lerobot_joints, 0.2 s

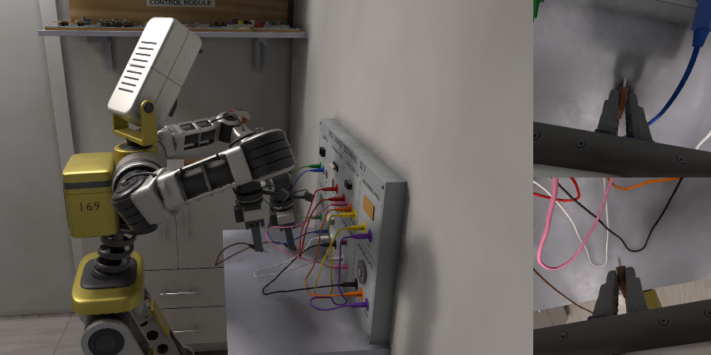R joints 120 29 -116 130 -85 68 -77, 328 -87 123, 16 -2 -99, -12 -99 0, 11. L joints 96 28 -114 100 80 -62 65, 470 89 23, 21 -5 -98, -19 -98 1, 11. Torso joints 421. Base. Camera 93 -1163 685, 22 92 -32, 97 -23 1
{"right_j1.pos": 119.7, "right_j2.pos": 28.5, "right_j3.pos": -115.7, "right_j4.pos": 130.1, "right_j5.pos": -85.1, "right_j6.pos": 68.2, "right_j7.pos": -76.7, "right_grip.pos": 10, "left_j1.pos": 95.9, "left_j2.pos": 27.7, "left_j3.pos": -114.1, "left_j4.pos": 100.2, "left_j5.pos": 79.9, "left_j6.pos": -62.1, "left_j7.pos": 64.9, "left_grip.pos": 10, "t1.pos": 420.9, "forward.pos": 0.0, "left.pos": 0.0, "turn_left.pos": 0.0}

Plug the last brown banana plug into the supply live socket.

{"right_j1.pos": 119.8, "right_j2.pos": 28.6, "right_j3.pos": -115.6, "right_j4.pos": 130.2, "right_j5.pos": -85.1, "right_j6.pos": 68.2, "right_j7.pos": -76.7, "right_grip.pos": 0, "left_j1.pos": 98.4, "left_j2.pos": 28.3, "left_j3.pos": -114.6, "left_j4.pos": 102.1, "left_j5.pos": 81.5, "left_j6.pos": -62.6, "left_j7.pos": 65.5, "left_grip.pos": 0, "t1.pos": 420.8, "forward.pos": 0.2, "left.pos": 0.0, "turn_left.pos": 0.0}
